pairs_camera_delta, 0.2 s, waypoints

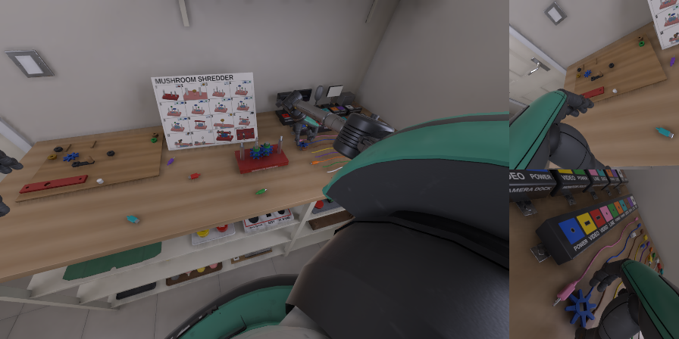R 234 -138 805, 6 83 55, 85 -33 41, 61, tips 15 8 124, 24 84 125, 6 85 125, -10 40 66, -21 39 59. L -440 28 300, -2 68 74, 60 60 -53, 96, tips 15 12 123, 21 -106 124, 4 -106 125, -13 -107 122, -28 -104 102. Base. Head -37 46. Camera 528, 2 -68 -74

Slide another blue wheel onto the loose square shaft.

R: position x=+1 y=+2 z=+2 grip=-1 thumb thumb_x=+0 thumb_y=+1 thumb_z=+0 index index_x=+0 index_y=+0 index_z=+0 middle middle_x=+0 middle_y=+0 middle_z=+0 ring ring_x=+0 ring_y=+0 ring_z=+0 little little_x=+0 little_y=+0 little_z=+0 | L: position x=+0 y=+0 z=+0 | base forward=+0 left=+0 turn_left=+0.0 | head pan=-0.1 tilt=-0.1
